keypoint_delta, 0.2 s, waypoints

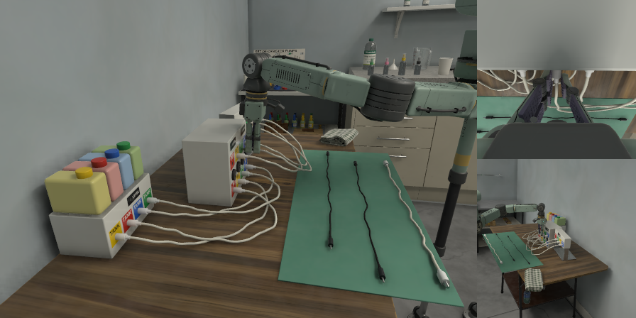R 34 342 954, -7 100 2, 22 -1 98, 14. Base. Camera 1229, -1 37 93, 100 4 0

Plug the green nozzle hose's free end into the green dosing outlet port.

R479500504503500514497500487 B500500500
